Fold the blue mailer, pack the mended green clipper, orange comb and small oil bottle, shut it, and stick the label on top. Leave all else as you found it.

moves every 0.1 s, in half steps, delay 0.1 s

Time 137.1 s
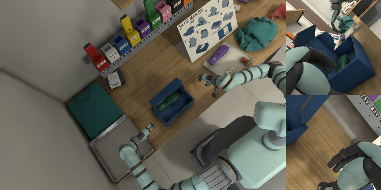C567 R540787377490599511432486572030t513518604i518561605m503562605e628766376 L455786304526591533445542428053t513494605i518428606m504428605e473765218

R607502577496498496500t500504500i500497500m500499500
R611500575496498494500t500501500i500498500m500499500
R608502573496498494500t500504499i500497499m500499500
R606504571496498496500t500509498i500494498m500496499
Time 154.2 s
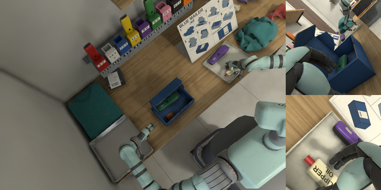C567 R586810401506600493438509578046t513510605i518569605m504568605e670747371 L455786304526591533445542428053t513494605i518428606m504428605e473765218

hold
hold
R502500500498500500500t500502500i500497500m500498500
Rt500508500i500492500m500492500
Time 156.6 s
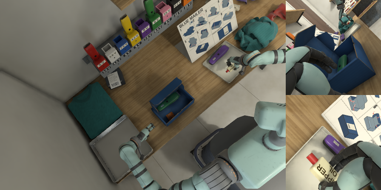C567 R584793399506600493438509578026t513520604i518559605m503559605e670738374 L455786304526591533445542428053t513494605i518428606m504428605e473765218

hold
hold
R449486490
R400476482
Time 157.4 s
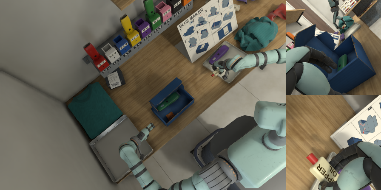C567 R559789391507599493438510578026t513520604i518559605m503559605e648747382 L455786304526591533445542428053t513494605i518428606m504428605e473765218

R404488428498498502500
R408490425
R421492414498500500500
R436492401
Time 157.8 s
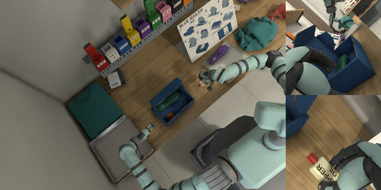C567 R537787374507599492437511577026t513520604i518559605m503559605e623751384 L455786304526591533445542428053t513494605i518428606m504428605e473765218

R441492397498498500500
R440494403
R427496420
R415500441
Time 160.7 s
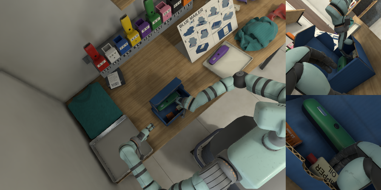C567 R502812348508599491436512576034t513516605i518563605m503562605e583760363 L455786304526591533445542428053t513494605i518428606m504428605e473765218

hold
Rt500496500i500499499
Rm499506500
Rm499506501
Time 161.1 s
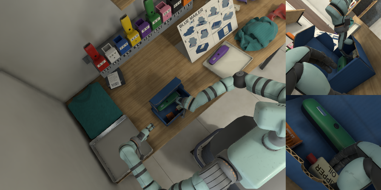C567 R502812348508599491436512576033t513517604i518562605m503563605e583760363 L455786304526591533445542428053t513494605i518428606m504428605e473765218

Rt500495501
Ri500501501m500506501
R502494500
R500476502
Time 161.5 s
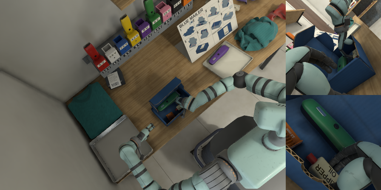C567 R502812348508599491436512576034t513516604i518562604m503564605e583760363 L455786304526591533445542428053t513494605i518428606m504428605e473765218

R500454504500498500500
R502432502t500497500m501501500
R506414498500496502500i500501500m500498500
R531412491507482509500t500501500m500497500
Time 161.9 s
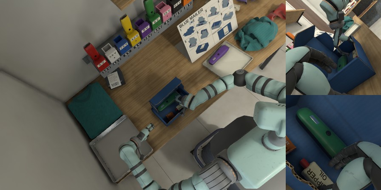C567 R502803348508599491436512576040t513512605i518563605m503568606e583757365 L455786304526591533445542428053t513494605i518428606m504428605e473765218

R559420491513468517500t500499500i500503500m500499500
R587446511518460523500t499500500i500503500
R605472531516456525500t500498500i500504500m500502500e636498567
R599486536506466524500i500503500e645496552
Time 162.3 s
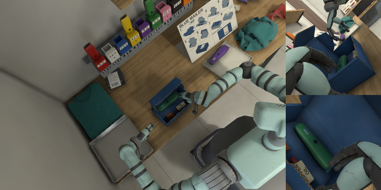C567 R513787349497600500421497561041t513512605i518565605m503566606e595754375 L455786304526591534445543428053t513494605i518428606m504428605e473765218

R583486535492482523500t500498500i500503500m500502500e635496531
R565484531472502520500t500497500i500503500m500503500e616496514
R552482526457518518500t500498500e599496504
R544480522449524518500t500496500i500504500m500504500e586496497
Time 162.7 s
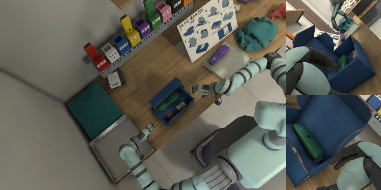C567 R530784356479597493415485550046t513510605i518569605m503569606e625754383 L455786304526591533445542428053t513494605i518428606m504428605e473765218

R540478521447526518500t500498500i500502500m500502500
R536476517449526516500t500496500i500504500m500504500
R531474515449526516500i500502500m500502500
R523472510449526518500t500495500i500505500m500504500
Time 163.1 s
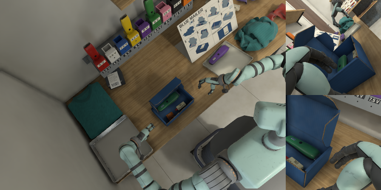C567 R538779360462585463428498569052t513507605i518572605m503572606e643753382 L455786304526591533445542428053t513494605i518428606m504428605e473765218

R515472507453524516500i500503500
R508482503471514510500
hold
hold
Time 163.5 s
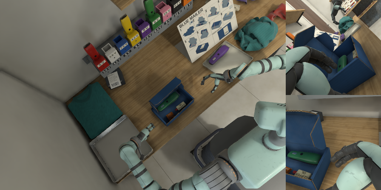C567 R541773361447565446439515578060t513503605i518576605m503576606e652753379 L455786304526591533445542428053t513494605i518428606m504428605e473765218

R502498498500500500500 B501500500
R502498498 B510501500
B524503500
B538504500
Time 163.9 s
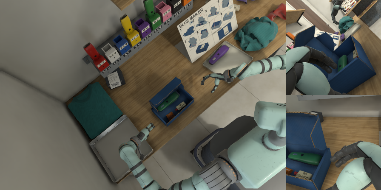C567 R541773361446564446439515578061t513502605i518576605m503576606e651753380 L455786304526591534445542428053t513494605i518428606m504428605e472765219

B546505500
B546505500
B538504500
B523502500
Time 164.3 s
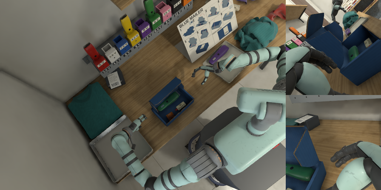C567 R527774377446564445439516578061t513502605i518576605m503576606e639753394 L442787320526591533445542428053t513494605i518428606m504428605e460765233

hold
hold
hold
hold
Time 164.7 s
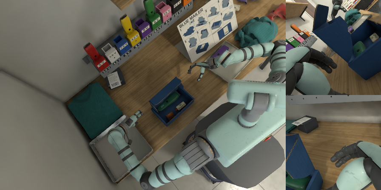C567 R525773380446564445439515578061t513502605i518576605m503576606e636753398 L439786323526591534444542428053t513494605i518428606m504428605e457765237

hold
hold
hold
hold
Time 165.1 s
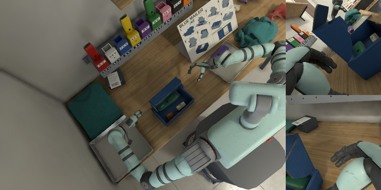C567 R524774381446564445439516578061t513502605i518576605m503576606e635753398 L438787324526591533445542428053t513494605i518428606m504428605e456765238

hold
hold
R473474514473506492500i500501500m501501500 L502528526505514494500
R444452525449512486500t500499500 L506558552511528489500
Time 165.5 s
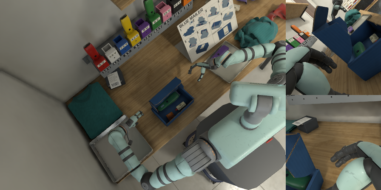C567 R525773380446564445439515578061t513502605i518576605m503576606e635753398 L439786323526591533445542428053t513494605i518428606m504428605e456765237

R434448522441516485500 L511558561513528489500
R439454509440516483500t500499500i500501500m500502500 L521544556509520491500
R449468492445514485500i500501500 L530530552504510498500
R456480478453514488500 L538522551
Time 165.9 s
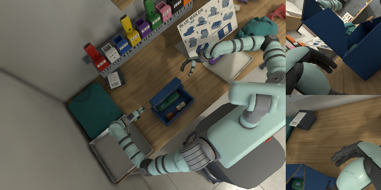C567 R511763384446544428451554569063t513501605i518577605m504577606e620746405 L441798336540585534437553443053t513494605i518428606m504428605e455770255

R455490462469508493500 L544514552
R448496452488504497500t500499500i500501500 L544508551
R444500448496502498500 L527502532
R445502446 L509500509502500500500
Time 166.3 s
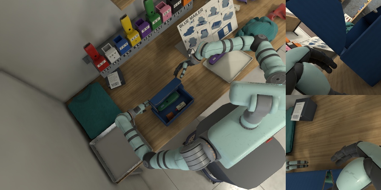C567 R500760376444529423460572556064t513501605i518578605m504578606e606745406 L450802347540585534436553445053t513494605i518428606m504428605e458775263

R454502448502498504500
R466504453507494509500
R491506459520490518500t500504500i500497500m500499499e485534483
R511510465534488525500t500501500i500498500m500498500 L508496503
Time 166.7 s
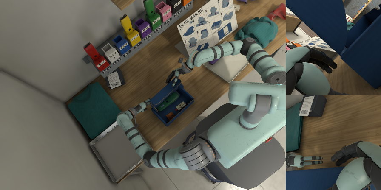C567 R489762365445528422457571556065t513500605i518578605m504578606e594748404 L451803349540585535436553445053t513494605i518428606m504428605e459775264

R520512470548488524500t500505500i500496500 L534500523
R520512474556488519500t500517500i499489500m500494500 L560504545
R514512479559486511500t501529497i499481499m500490499 L566504547
R509510485560486503500t501531495i499481498m500488498 L559502539
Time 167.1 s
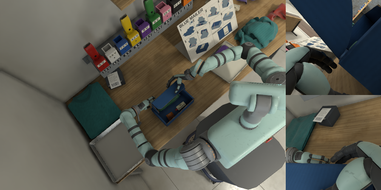C567 R492765359446545429441541570057t514505605i518573605m504576605e596754401 L458804354540585534436553445053t513494605i518428606m504428605e461778267

R505508488556490497500i500484497m500489498 L551500530
R503508490554494494500t499517494i500486496m500488498 L544498520
R505510490550498498500t498507498i500492499m500493500 L541496507
R509514487545500508500t497496501i500501501m500499501 L536496497
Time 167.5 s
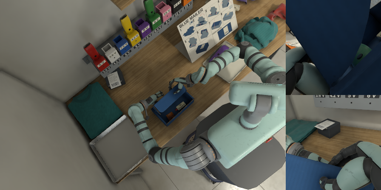C567 R493768357451572450435508576022t516527603i517559604m504564604e590750401 L469805361540585534435553445053t513494605i518428606m504428605e465781270

R517522483540500519500t497486502i500508502m500504502 L524498496
R522530476536500525500t496485502i500509501m500506501
R527534468532500527500t496487501i500507500e524558472
R533538463530500528500t496493500m499501500e528556472
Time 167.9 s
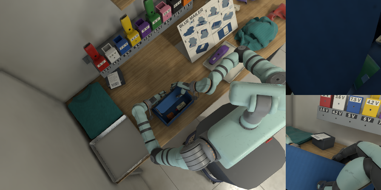C567 R495773354442577474436476573036t515516604i518565606m504566605e590757398 L474804361541585534436553445053t512494605i518428606m504428605e467783268

R531544465528500528500t496496500e530552471
R528548470528500528500t498503500i500499500m499500500e528544474
R522550476524498526500t500514498i500494499m500497499
R518552480518496521500t501525495i500487498m500493498
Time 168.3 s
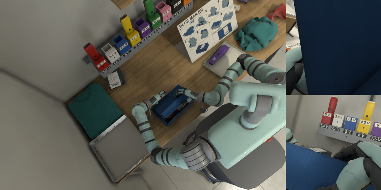C567 R501781348426567491445448565047t513509605i518568605m503569605e596768392 L474805361540585534435553445053t512494605i518428606m504428605e467783268

R515540485500496504500t502533491i499480496m501488497
R511524489481498488500t501525493i499483497m500488498
R509512491468500473500t500512497i500490498m500492499e502496504
R509506489461500467500t500503500i500497500m500495500e495490508
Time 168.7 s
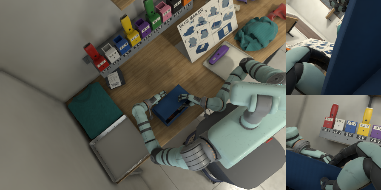C567 R504789344423564490446444563022t514527602i517559604m504566604e600773389 L474805361540585534436553445053t513494605i518428606m504428605e467783269

R511512489468498475500t501501500i500501500m500498500
R511524489479498484500t501501499i500504500m500498499
R507530491483500489500t501500499i500506500m500498499 Lt500500499
R505528494483500493500i500505500m500499499
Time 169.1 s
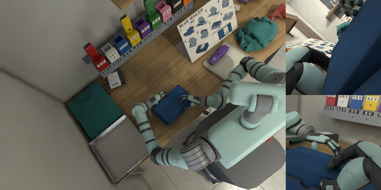C567 R506793342436573475437470572025t514525603i518557604m504569605e600772389 L474805361540585534436553445053t513493605i518428606m504428605e467783268

R504516498t500497500i500504500m500501499
Rt500496501i500505501m499503500
hold
hold
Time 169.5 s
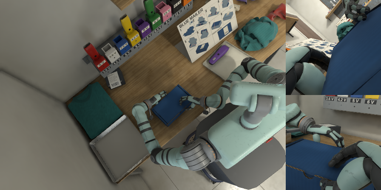C567 R507796341438572469437477574031t514523603i518563604m505571604e602773389 L474805361540585534435553445052t512493604i518428606m504428605e467783268

Lt501500501
Rm498502501
Rm497502501
hold
hold
Rm497502502
hold
Rm496502502
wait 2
R500504502498500498500
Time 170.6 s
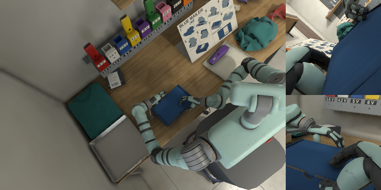C567 R507796341438572469437477574035t514521603i518566605m504571605e602773389 L474805361540585534435553445052t513493605i518428606m504428605e467783269

Rm497503501
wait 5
Rm497504501
Lt501501500
hold
hold
Rm496504500
hold
hold
L479492512
L458486522500496500500t500498500i500502500m500503500
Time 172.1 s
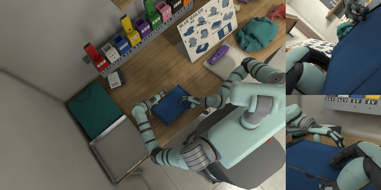C567 R507796340438572469436477574035t514521603i518566605m503572604e602773389 L474805361540585534435553445053t513494605i518428606m504428605e467783269

Rm497503501 L455484520504480500500t500496500m500501500
L463482511506464500500t500488499i500507499m500504499
R502504502 L462480505508458497500t499496500i500503500m500504500
Rm498503502 L456480506510456497500t500495500i500503500m500503500e528522476
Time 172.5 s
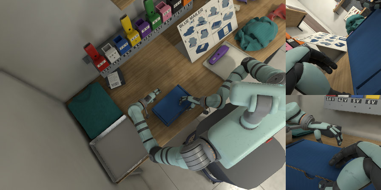C567 R507796340438572469436477574035t514521603i518566605m503572604e602773389 L464802365536584542444555438047t513490605i518431605m504430605e466782269

L449480508510458499500t500487498i500509499m500507499
L441482511508460499500t500497500i500504500m500504500
Rm498501501 L425482514508460497500t500496500i500504500
L411480515508460497500t500493499i500506499m500504500
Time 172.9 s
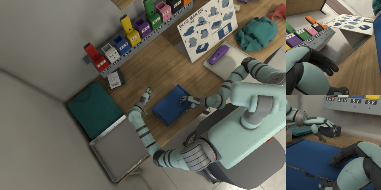C567 R507796340438572469436477574036t514521603i518566605m504573605e602773389 L452798367521580556467560427029t513480604i518439605m504436604e470785266

L401478516508462499500t500502500i500501500m500499500
L395480515508462499500t500497500i500503500m500501500
L393482515508462499500t500504501i500499501m500502501
L397486515508462499500t500501501m500502501
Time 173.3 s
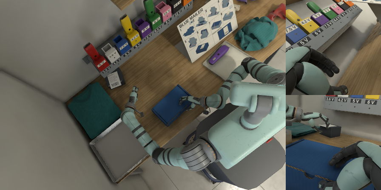C567 R507796341438572469437477574035t514521603i518566605m504572605e602773389 L430794370505576565490565425027t513479604i518441605m504437605e468784270

L407492516506462500500t500499500i500501500m499500500
L417498515506462500500t500501500i500501500m500502500
L427506512506464500500
Rm497501501 L439512511506468500500t500501500
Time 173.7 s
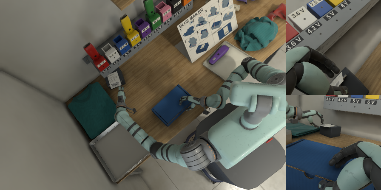C567 R507796341438572469437477574035t514521603i518566605m504572605e602773389 L408792374488573568511569428026t513479604i517442605m503439605e466781277

L464510507504480500500i500499500
hold
hold
L502496500
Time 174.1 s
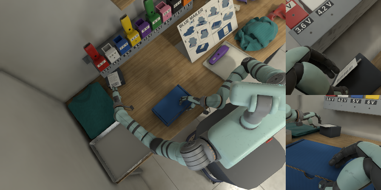C567 R507796341438572469437477574035t514521603i518566605m504572605e602773389 L399794375478571568522571433026t513480604i518441605m504441605e467780282

hold
Rm498501501
L500496502
hold
hold
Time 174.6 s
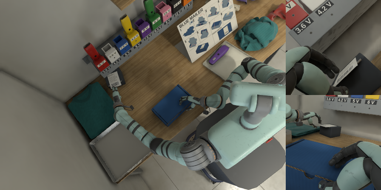C567 R507796341438572469437477574035t514521603i518566605m504572605e602773389 L399794375478571567522571433027t513480604i518441605m504441605e466780282

Rm498500501 L502496500
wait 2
L494504525
L484510549500498500500
Rm497500500 L483506556
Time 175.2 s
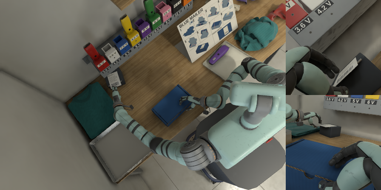C567 R507796341438572469437477574035t514521603i518566605m504572605e602773389 L398795377478571568522571433027t513480604i518441605m504441605e466779285

L488500549i500501500
L493496531t500496499i500503499m500502499
R502504500500500498500 L497494514t500498500i500503500m500503500
L500494504i500501500m500501500
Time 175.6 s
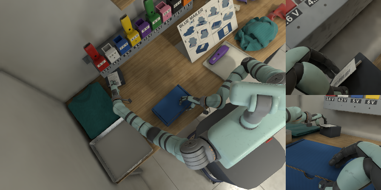C567 R507796341438572469436477574035t514521603i518566605m504572604e602773389 L395796387478571567523571433025t513480604i517442605m504441605e464772296

L502492498t500496500i500503500m500501500
Lt500497500i500504500m500504500
L504494496t500496500i500505500m500505500
Rm498499501 L504492496t500497500i500504500m500505500
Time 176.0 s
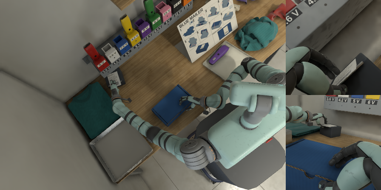C567 R507796340438572469436477574035t514521603i518566605m504572604e602773389 L395795388478571567523571433019t513476604i517445605m504444605e463771296

L504492496t500497500i500505500m500505500
L504494496t500497500i500505500m500505500
L504494498t500496500i500505500m500505500
L502494498i500505500m500505500
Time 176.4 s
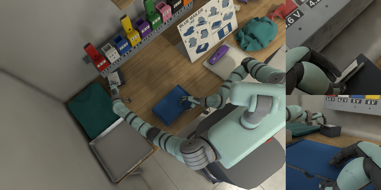C567 R507796341438572469436477574035t514521603i518566605m504572604e602773389 L395794387478571567523571433010t513473604i517451605m504450605e463772295

Lt499496500i500505500m500505500
L502496500t499496500i500505500m500505500
Rm497499502 L502494500t500496500
L502476500t500498499m500501499
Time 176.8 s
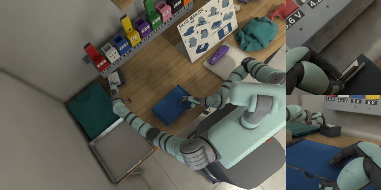C567 R507796341438572469436477574035t514521603i518566605m504572604e602773389 L395794387478571567523571433001t513469604i518456606m504455606e463772295

R500504502 L504458498t501494498i500505498m500502498
Rm498499501 L507448487t501491497i499507497m500503498
L510444473t501491497
L514444457t501490497i499506498m500503499
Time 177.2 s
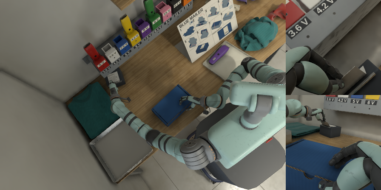C567 R507796341438572469436477574035t514521603i518566605m504571605e602773389 L396787386477571567523571433000t513467604i518458605m504457605e462773291

Rm497500500 L521446440i500505498m500502499e501522438
L525448436m500502499
L523450440i500507497m500503499
L513468465
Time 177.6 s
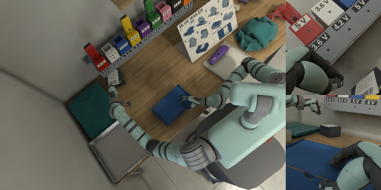C567 R507796341438572469436477574035t514521603i518566605m504572605e602773389 L400775374477571567523571433000t512464603i518459605m504459604e462777278

L505488490
L502496500t502492497
Lt501499499i499502499m500500501
L502498498t501499500
